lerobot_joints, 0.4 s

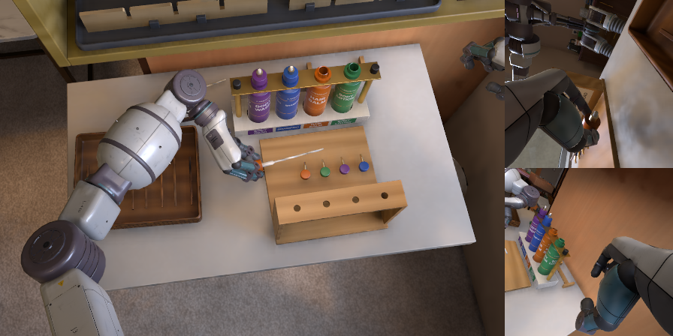R joints 117 79 -100 93 129 -39 -49, 737 -471 269, 23 21 -95, 70 64 31, 28, tips 24 24 133, 25 91 135, 9 54 93. L joints 84 28 -74 68 130 -96 -147, 669 19 67, -13 -67 -73, 96 9 -26, 15, tips 21 -33 153, 23 -82 154, 9 -55 79. Torso joints 481. Base. Camera 263 77 1195, 33 -4 -94, -13 -99 0
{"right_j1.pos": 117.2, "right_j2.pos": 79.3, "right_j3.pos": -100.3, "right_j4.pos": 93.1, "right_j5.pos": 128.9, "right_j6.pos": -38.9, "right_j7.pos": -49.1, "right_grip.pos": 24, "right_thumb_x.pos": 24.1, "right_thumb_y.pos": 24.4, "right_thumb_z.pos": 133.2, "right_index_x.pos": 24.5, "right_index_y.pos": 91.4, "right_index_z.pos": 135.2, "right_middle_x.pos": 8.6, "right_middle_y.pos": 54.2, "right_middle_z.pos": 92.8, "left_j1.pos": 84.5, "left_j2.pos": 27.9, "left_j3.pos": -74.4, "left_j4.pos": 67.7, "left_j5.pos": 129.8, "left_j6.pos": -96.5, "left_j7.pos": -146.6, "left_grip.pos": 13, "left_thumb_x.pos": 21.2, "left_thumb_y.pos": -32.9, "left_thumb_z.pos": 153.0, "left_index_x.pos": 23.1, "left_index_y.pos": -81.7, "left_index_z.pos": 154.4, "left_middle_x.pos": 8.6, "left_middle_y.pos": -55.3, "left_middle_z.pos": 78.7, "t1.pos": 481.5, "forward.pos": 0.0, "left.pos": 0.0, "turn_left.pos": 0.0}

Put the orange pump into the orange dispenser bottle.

{"right_j1.pos": 117.2, "right_j2.pos": 79.3, "right_j3.pos": -100.3, "right_j4.pos": 93.1, "right_j5.pos": 128.9, "right_j6.pos": -38.9, "right_j7.pos": -49.2, "right_grip.pos": 23, "right_thumb_x.pos": 24.1, "right_thumb_y.pos": 24.5, "right_thumb_z.pos": 133.2, "right_index_x.pos": 24.5, "right_index_y.pos": 91.6, "right_index_z.pos": 134.8, "right_middle_x.pos": 8.6, "right_middle_y.pos": 54.2, "right_middle_z.pos": 93.0, "left_j1.pos": 85.1, "left_j2.pos": 27.7, "left_j3.pos": -73.8, "left_j4.pos": 67.9, "left_j5.pos": 131.1, "left_j6.pos": -96.3, "left_j7.pos": -142.2, "left_grip.pos": 0, "left_thumb_x.pos": 21.8, "left_thumb_y.pos": -39.7, "left_thumb_z.pos": 151.4, "left_index_x.pos": 23.9, "left_index_y.pos": -75.9, "left_index_z.pos": 153.1, "left_middle_x.pos": 8.6, "left_middle_y.pos": -55.3, "left_middle_z.pos": 78.6, "t1.pos": 481.5, "forward.pos": 0.1, "left.pos": 0.0, "turn_left.pos": 0.0}
